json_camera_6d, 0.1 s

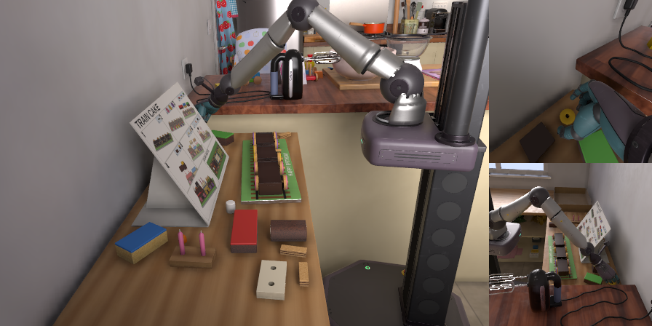R -200 -137 1422, -45 88 14, -40 -34 85, 43, tips 15 7 124, 15 86 125, 6 43 74, -10 41 66, -21 39 59. Base. Camera 494, -4 -91 -40
{"arm": {"position": [-0.200, -0.137, 1.422], "rotation": [-0.798, -0.323, -0.509, -0.402, -0.343, 0.849], "gripper": 0.043, "thumb": [0.015, 0.007, 0.124], "index": [0.015, 0.086, 0.125], "middle": [0.006, 0.043, 0.074], "ring": [-0.010, 0.041, 0.066], "little": [-0.021, 0.039, 0.059]}, "base": [0.000, 0.000, 0.000]}

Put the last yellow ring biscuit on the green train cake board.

{"arm": {"position": [-0.202, -0.122, 1.434], "rotation": [-0.799, -0.284, -0.529, -0.430, -0.345, 0.834], "gripper": 0.042, "thumb": [0.015, 0.007, 0.124], "index": [0.015, 0.086, 0.125], "middle": [0.006, 0.043, 0.074], "ring": [-0.010, 0.041, 0.066], "little": [-0.021, 0.039, 0.059]}, "base": [0.000, 0.000, 0.000]}
